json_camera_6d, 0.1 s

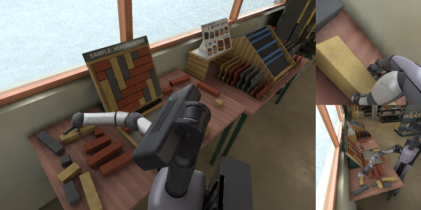R -476 157 1122, -6 75 66, -61 -55 57, 43, tips 13 11 104, 17 67 105, 3 67 105, -11 67 103. Base. Camera 1720, 6 -75 -66
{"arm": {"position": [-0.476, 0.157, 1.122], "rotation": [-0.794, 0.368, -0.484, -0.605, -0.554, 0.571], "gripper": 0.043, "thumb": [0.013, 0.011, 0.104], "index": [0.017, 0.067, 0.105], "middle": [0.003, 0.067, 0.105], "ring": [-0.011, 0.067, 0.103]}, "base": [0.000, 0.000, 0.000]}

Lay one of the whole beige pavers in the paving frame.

{"arm": {"position": [-0.477, 0.155, 1.120], "rotation": [-0.795, 0.367, -0.484, -0.604, -0.555, 0.572], "gripper": 0.027, "thumb": [0.016, 0.051, 0.090], "index": [0.017, 0.044, 0.100], "middle": [0.003, 0.053, 0.102], "ring": [-0.011, 0.061, 0.102]}, "base": [0.000, 0.000, 0.000]}
